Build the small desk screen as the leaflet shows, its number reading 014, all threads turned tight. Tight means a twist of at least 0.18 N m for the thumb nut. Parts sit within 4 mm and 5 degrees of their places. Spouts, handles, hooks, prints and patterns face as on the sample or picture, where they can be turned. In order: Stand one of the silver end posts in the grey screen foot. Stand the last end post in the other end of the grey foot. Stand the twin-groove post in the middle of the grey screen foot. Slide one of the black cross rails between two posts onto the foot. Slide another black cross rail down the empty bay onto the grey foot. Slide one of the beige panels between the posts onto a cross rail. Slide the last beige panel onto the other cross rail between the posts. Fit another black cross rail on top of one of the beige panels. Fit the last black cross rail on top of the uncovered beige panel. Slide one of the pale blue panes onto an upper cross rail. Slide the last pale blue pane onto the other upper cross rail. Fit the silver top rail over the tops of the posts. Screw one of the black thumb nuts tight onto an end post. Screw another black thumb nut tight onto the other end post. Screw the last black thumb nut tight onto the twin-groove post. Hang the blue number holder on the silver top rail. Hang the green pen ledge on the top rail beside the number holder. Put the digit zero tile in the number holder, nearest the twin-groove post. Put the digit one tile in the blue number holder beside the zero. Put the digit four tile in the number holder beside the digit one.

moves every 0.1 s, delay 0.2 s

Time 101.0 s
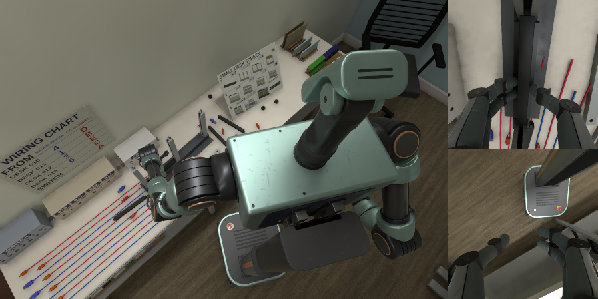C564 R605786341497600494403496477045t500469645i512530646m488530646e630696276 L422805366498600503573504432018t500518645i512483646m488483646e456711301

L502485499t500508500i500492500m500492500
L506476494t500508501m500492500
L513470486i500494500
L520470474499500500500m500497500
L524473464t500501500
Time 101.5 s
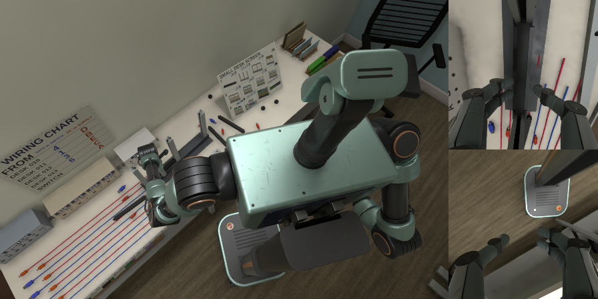C564 R605786341497600494403496477045t500469645i512530646m488530646e630696276 L423797365497600504573504432033t500526645i512476646m488476646e455711296

L517479456499501501500t500501500
L507486452
L492493451499501500500
L478499452
L467504459499501499500
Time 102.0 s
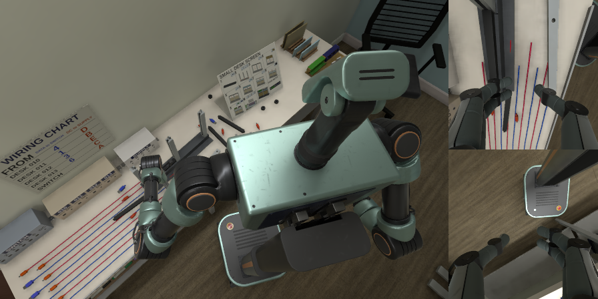C564 R605786341497600494403496477045t500469645i512530646m488530646e630696276 L431786344496600502572505431036t500527645i512474646m488474647e451704272

L460506462
L453507468499501500500
L450507475499501501500
L448506482499501501500
L450505486499501501500
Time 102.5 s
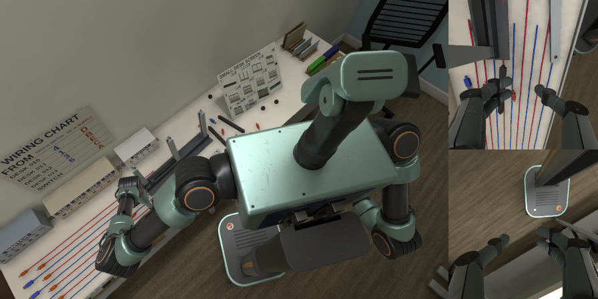C564 R605786341497600494403496477045t500469645i512530646m488530646e630696276 L411789323497600501571503430036t500527645i512474646m488474647e435686261

L459504490
L469503493
L484501497
hold
hold
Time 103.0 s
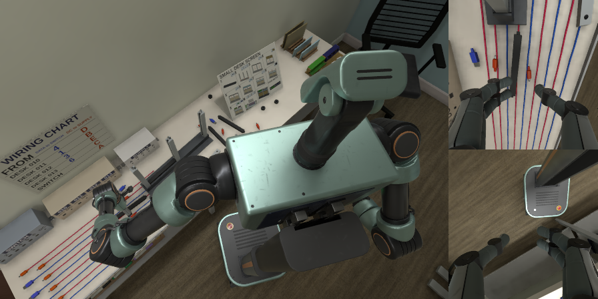C564 R605786341497600494403496477045t500469645i512530646m488530646e630696276 L389792317496600500570503429036t500527645i512474646m488474647e430684267

hold
R501502500 L501501500
R501509500e500509500 L501508500e500509500
R501517500e500518500 L501517500e500518500
R501523500e500523500 L501523500e500524500
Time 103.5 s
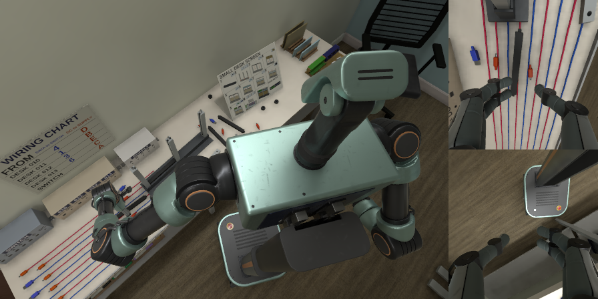C564 R605787341497600494403496477045t500469645i512530646m488530646e629696276 L389792317496600500570503429036t500527645i512474646m488474647e431685268

R501523500e499522500 L500522500e501523501
R501521500e500521500 L501519500e500521500
R500512501e501516499 L501511500e498512498
R501505500
hold
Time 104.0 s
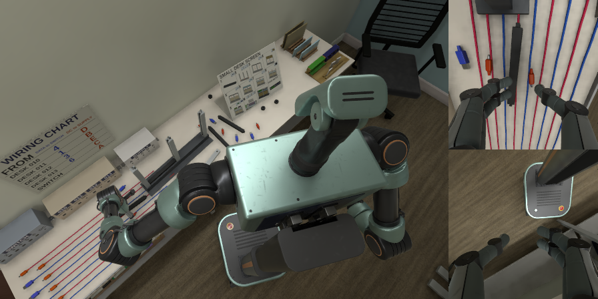C564 R605798341497600494403496477045t500469645i512530646m488530646e629706276 L389803317496600500570503429036t500527645i512474646m488474647e431696268

hold
hold
hold
L493499500499501502500
L485499499497503504500
L477502497496505505500
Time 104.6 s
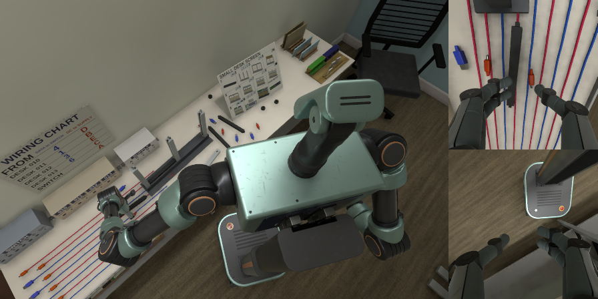C564 R605799341497600494403496477045t500469645i512530646m488530646e630708276 L389804317496600500570503429036t500527645i512474646m488474647e430697268

L474506497496506506500
L481511498497504505500
L490512499498502503500
L498509500
hold
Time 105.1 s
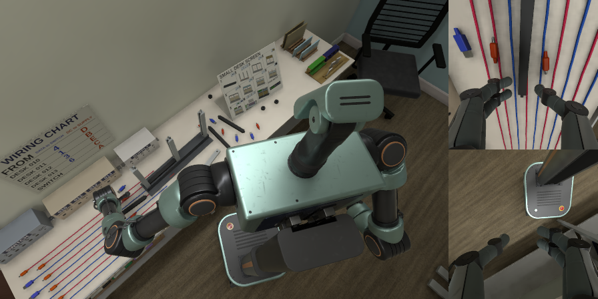C564 R605799341497600494403496477045t500469645i512530646m488530646e630708276 L378807316488599495565504424036t500527645i512474646m488474647e432702274

L501500500
hold
hold
hold
hold
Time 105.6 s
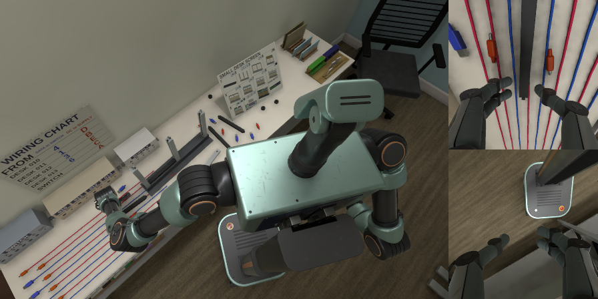C564 R605799341497600494403496477045t500469645i512530646m488530646e630708276 L377809316487599494564504424036t500527645i512474646m488474647e433704277

L501499500
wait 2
L501502500t500498500i500501500m500501500
L502506500t500493498i500505499m500505499
L502510500t500498500i500502500m500502500
L502512500t500492498i500507499m500507499
L501510500t500499500i500501500m500501500
L501505500t500494499i500505499m500505499
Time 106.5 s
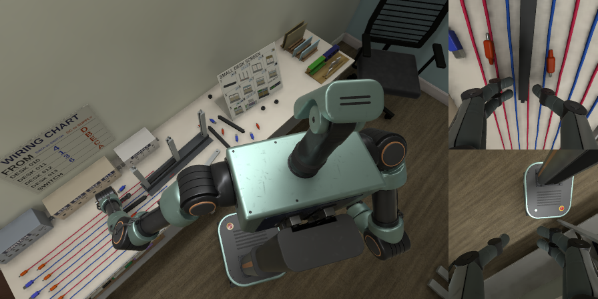C564 R605799341497600494403496477045t500469645i512530646m488530646e630708276 L377812315487599494564504423029t500523644i512477646m488476646e434706278

L501502500t500498502i500503501m500503501
L500501500
Lt500498501i500503501m500503501
Lt500496500i500504500m500505500
Lt500495500i500505500m500506500
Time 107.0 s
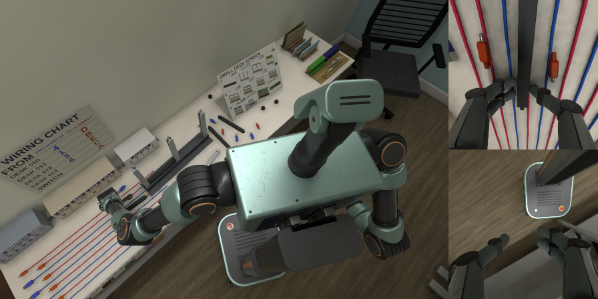C564 R605799341497600494403496477045t500469645i512530646m488530646e630708276 L378815316487599494564504424020t500519645i512482646m488481647e435708282

Lt500500501i500505500m500502500
Lt500496499i500503499m500503499
Lt500489495i500507496m500508496
Lt500483492i500512495m500513495
Lt500483492i500512495m500513495
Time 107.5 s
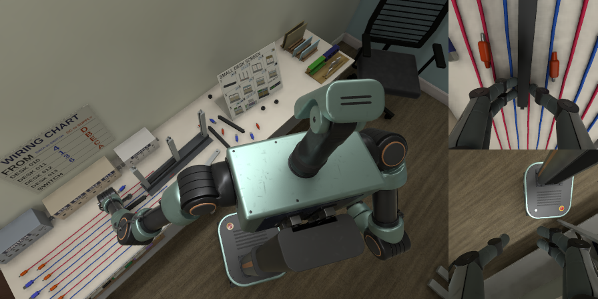C564 R605799341497600494403496477045t500469645i512530646m488530646e630708276 L377815316487599494564504423016t500517646i512484647m488484647e435708282

Li500513496m500513495
L501497500
L501492500
L502481500i500513495
L505472500
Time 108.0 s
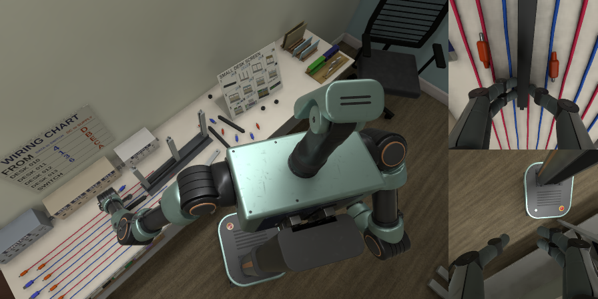C564 R605799341497600494403496477045t500469645i512530646m488530646e630708276 L378815315487599494564504424013t500515645i512485646m488485646e435708281

L515466499499498501500
L527463498499497501500
L540464498499495501500
L547467498498494501500
L547471498498494501500
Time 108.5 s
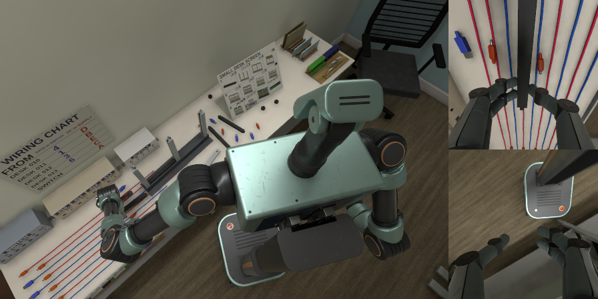C564 R605799341497600494403496477045t500469645i512530646m488530646e630708276 L383801315485599493566504425013t500515645i512485647m488485646e430696268

L541475498499495501500
L527483499499497501500
L516490500
hold
L502499500500499499500
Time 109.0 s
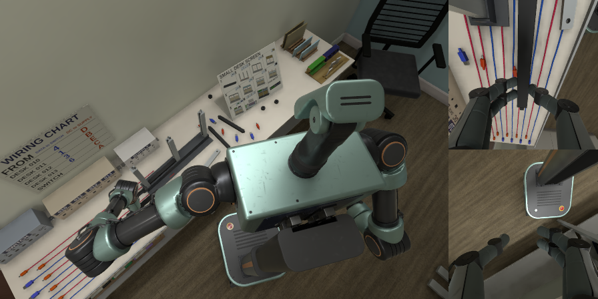C564 R605799341497600494403496477045t500469645i512530646m488530646e630708276 L404788314483598489572504431013t500515645i512485647m488485646e420675264

hold
L500499500
hold
hold
B502494500
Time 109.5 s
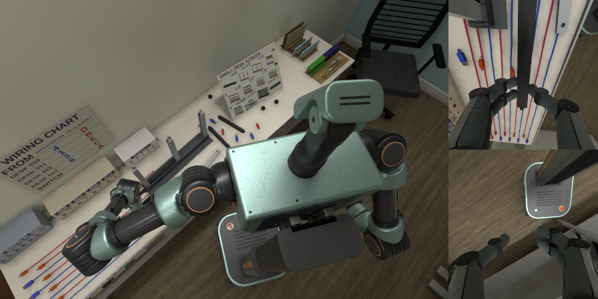C564 R605799341497600494403496477045t500469645i512530646m488530646e630708276 L405787314484598489573504431013t500515645i512485647m488485646e420674264

B506483500
B510469500
B513458500
B516448499
B518442499
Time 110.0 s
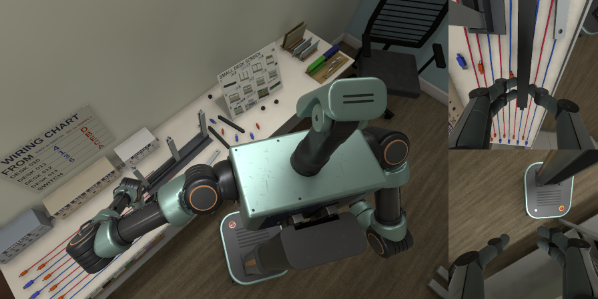C564 R610798344498600494403497477045t500469645i512530646m488530646e636708279 L410788317485598489573504431013t500515645i512485647m488485646e425674268

B520438500
B520438500
B519441500
B516447499
B515453499
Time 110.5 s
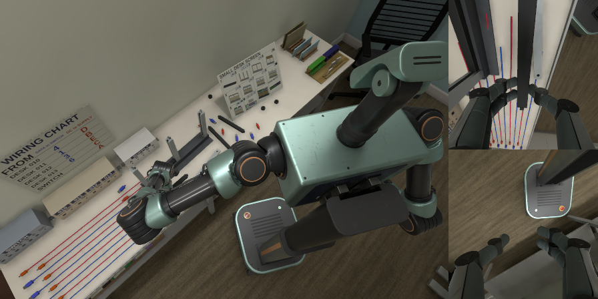C564 R638799361497600494403496478045t500469645i512530646m488530646e662708296 L438787334484598489572504431013t500515645i512485647m488485646e452674285

R499499499 B512463500
B508475500
B504487500
hold
hold
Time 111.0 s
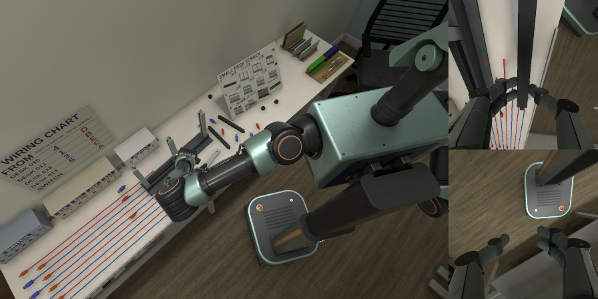C564 R659799374497600494403495478045t500469645i512530646m488530646e682708308 L459786347484598488572504431013t500515645i512485647m488485646e472674297

hold
hold
hold
L505493507
L505487513
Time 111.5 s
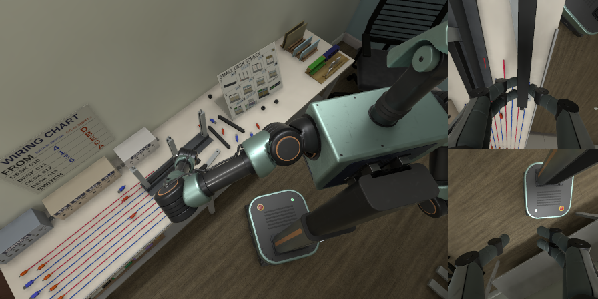C564 R658798373498600494403496478045t500469645i512530646m488530646e683708308 L458787347484598489572504431013t500515645i512485647m488485646e473674297

L506478524499500499500
L507470533
L508463540
L507460540
L505457540500500501500
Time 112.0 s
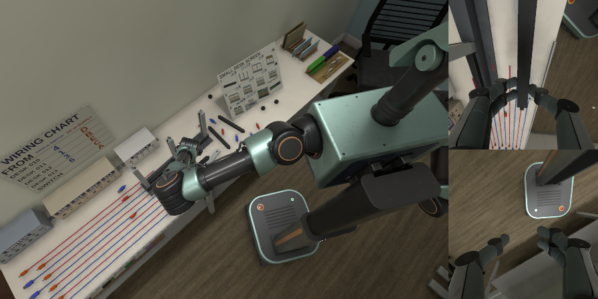C564 R659799374497600494403496478045t500469645i512530646m488530646e683708308 L460781354485598488572503431013t500515645i512485647m488485646e470671302

L502455538
L498456535501500501500
L495456534
L493458533
L492462531
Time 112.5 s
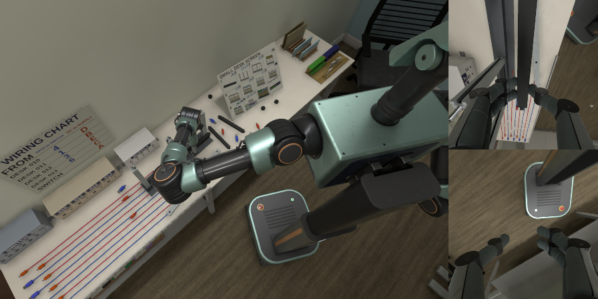C564 R659799374497600494403496478045t500469645i512530646m488530646e683708308 L462757377484598488572504431013t500515645i512485647m488485646e468673309

L491474525
L491488517
L493498511
L495503506
L498503502
